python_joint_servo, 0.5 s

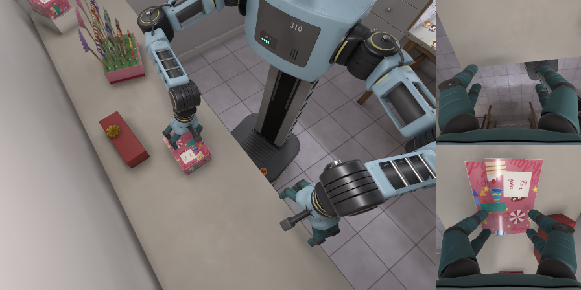R joints 76 28 -81 98 -111 97 -99, 489 -93 955, 13 -11 -99, 96 -22 15, 65, tips 19 -41 131, 19 40 131, -19 40 131, -19 -40 131. L joints 90 61 -69 92 -90 110 -80, 489 338 1113, 0 0 -100, -36 -93 0, 100, tips 19 58 131, 19 -58 131, -19 -58 131, -19 58 131. Torso joints 730. Base. Camera 683 261 1680, -31 -30 -90, -67 75 -2
right.servo_j([1.327, 0.492, -1.421, 1.705, -1.946, 1.685, -1.735])
right.gripper.move(0.065)
right.move_thumb(0.019, -0.041, 0.131)
right.move_index(0.019, 0.040, 0.131)
right.move_middle(-0.019, 0.040, 0.131)
right.move_ring(-0.019, -0.040, 0.131)
left.servo_j([1.562, 1.058, -1.200, 1.606, -1.563, 1.927, -1.394])
left.gripper.move(0.100)
left.move_thumb(0.019, 0.058, 0.131)
left.move_index(0.019, -0.058, 0.131)
left.move_middle(-0.019, -0.058, 0.131)
left.move_ring(-0.019, 0.058, 0.131)
torso.move(0.730)
base.move(0.000, 0.000, 0.000)

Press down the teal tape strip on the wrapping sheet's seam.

right.servo_j([1.314, 0.490, -1.432, 1.697, -1.959, 1.667, -1.737])
right.move_index(0.019, 0.041, 0.131)
right.move_middle(-0.019, 0.041, 0.131)
right.move_ring(-0.019, -0.041, 0.131)
